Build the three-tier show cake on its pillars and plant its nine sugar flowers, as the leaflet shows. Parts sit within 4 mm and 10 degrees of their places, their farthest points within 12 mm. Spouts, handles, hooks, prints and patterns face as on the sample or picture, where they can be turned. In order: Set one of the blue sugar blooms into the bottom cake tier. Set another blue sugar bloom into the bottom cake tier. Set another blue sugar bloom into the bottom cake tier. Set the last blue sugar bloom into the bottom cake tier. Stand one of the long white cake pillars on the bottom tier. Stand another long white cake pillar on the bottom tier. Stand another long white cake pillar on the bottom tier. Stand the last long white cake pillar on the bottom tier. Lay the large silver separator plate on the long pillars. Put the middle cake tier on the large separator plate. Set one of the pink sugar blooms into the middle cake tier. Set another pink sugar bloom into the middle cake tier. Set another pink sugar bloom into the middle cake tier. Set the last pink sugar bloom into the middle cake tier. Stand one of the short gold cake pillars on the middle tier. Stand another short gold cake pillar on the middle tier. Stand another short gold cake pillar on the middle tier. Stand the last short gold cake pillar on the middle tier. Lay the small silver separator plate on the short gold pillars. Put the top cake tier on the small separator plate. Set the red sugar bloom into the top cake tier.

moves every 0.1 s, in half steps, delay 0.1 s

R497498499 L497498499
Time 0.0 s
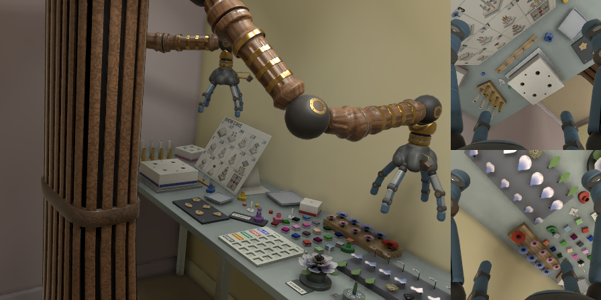C515 R650606584500600500437500578195t500390679i609500679m500609679r391500679e558541535 L506580764500600500563500423195t500610679i610500679m500390679r390500679e402516773

R498498501e500508515
Re495522531
Re489530539 L496500501
Re490528541
Re491526543
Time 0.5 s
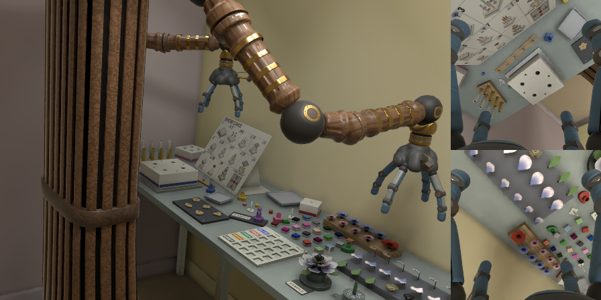C515 R650606584500600501437499578195t500390679i609500679m500609679r391500679e556545540 L506580764500600500563500423195t500610679i610500679m500390679r390500679e402516773

Re493524542
Re493522542
Re494520542
Re494516542
Re496514541
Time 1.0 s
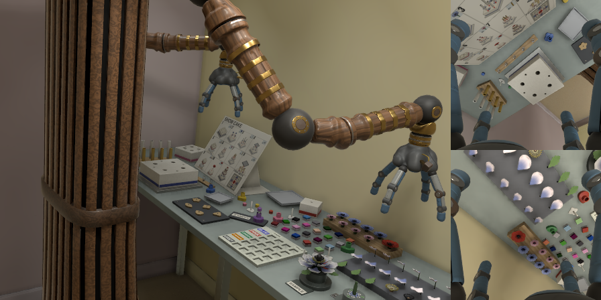C515 R650606584500600501437499578195t500390679i609500679m500609679r391500679e553552551 L506581764500600500563500423195t500610679i610500679m500390679r390500679e402516773

Re496514541
Re496512541
Re498510539
hold
R496498499
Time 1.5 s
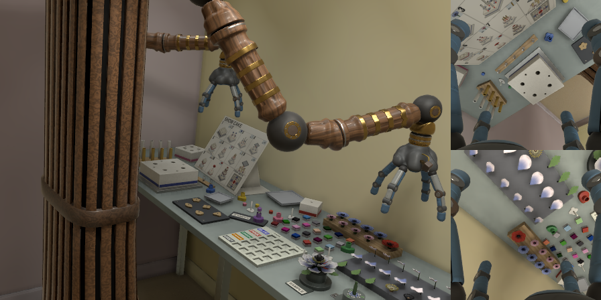C515 R650606584500600501437499578195t500390679i609500679m500609679r391500679e551557562 L506581764500600500563500423195t500610679i610500679m500390679r390500679e402516773

hold
hold
R487500487500508500500t500501500i499500500m500499500r501500500 L506506500500510500500t500499500i499500500m500501500r501500500
R476504472500516500500t500507500i494500500m500494500r506500500 L515512501500522500500t500493500i493500500m500507500r507500500
R463508457500526500500t500512500i488500500m500488500r512500500 L519514500500530500500t500488500i488500500m500512500r512500500
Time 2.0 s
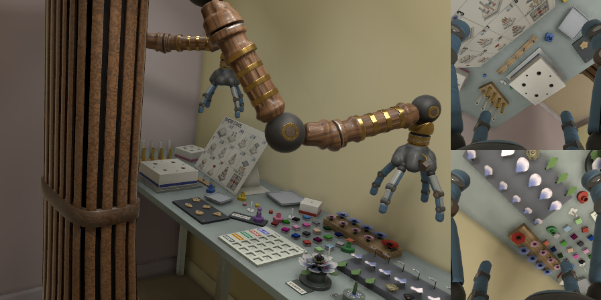C515 R649606582500600500440500580195t500391679i609500679m500609679r391500679e549558562 L508582764500600500559500419195t500609679i609500679m500391679r391500679e403516774

R456510447500534500500t500511500i489500500m500489500r511500500 L521514502499532498500t500489500i489500500m500511500r512500500
R454510443500536500500t500508500i489500500m500489500r511500500 L519514500499534498500t500492500i489500500m500511500r511500500e525486507
R456510447500538500500t500505500i489500500m500489500r511500500 L517514501502536499500t500494500i489500500m500511500r511500500e526484509
R459510452500538500500t500505500i489500500m500489500r511500500 L517514501502536499500t500495500i489500500m500511500r511500500e527488506
R461510456498536501500t500506500i489500500m500489500r511500500 L520514502499534498500t500494500i489500500m500511500r511500500e525490505
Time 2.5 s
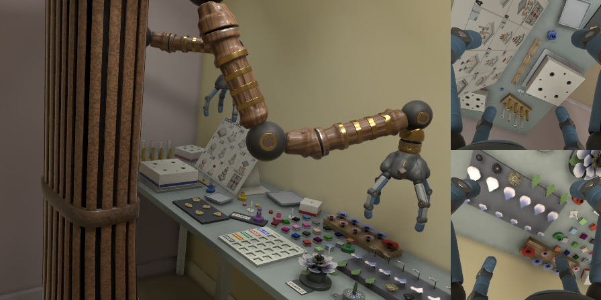C515 R637609568500600501470499595165t500406679i591500679m500591679r409500679e537565561 L513586764500600500529500404165t500594679i591500679m500409679r409500679e409513775

R463508455498536501500t500507500i489500500m500489500r511500500 L518512503499534498500t500493500i489500500m500511500r511500500
R463508457501538502500t500508500i489500500m500489500r511500500 L517514501500534500500t500492500i489500500m500511500r511500500
R463508457501538502500t500508500i489500500m500489500r511500500 L517514501500534500500t500492500i489500500m500511500r512500500
R466508459498536501500t500509500i489500500m500489500r511500500 L519514500500534500500t500491500i488500500m500511500r512500500
R466508459498536501500t500509500i489500500m500489500r511500500 L521514500501530497500t500491500i488500500m500512500r512500500
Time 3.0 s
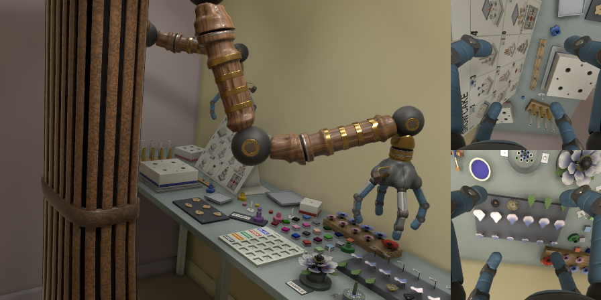C515 R628612556500600501506499600138t500417679i575500679m500575679r425500679e528569562 L519590765500600500496500400138t500583679i575500679m500425679r426500679e415511776

R466508459500536500500t500509500i488500500m500488500r512500500 L518512503501524497500t500491500i488500500m500512500r512500500e525494500
R466506460500536500500t500509500i488500500m500488500r512500500 L509506501500514500500t500491500i488500500m500512500r512500500e517494501
R466508460500538500500t500509500i488500500m500488500r512500500 Lt500490500i488500500m500512500r512500500e509496501
R466508459500538500500t500511500i487500500m500487500r513500500 Lt500489500i488500500m500512500r512500500
R464508461501536502500t500512500i487500500m500487500r513500500 Lt500488500i487500500m500513500r513500500
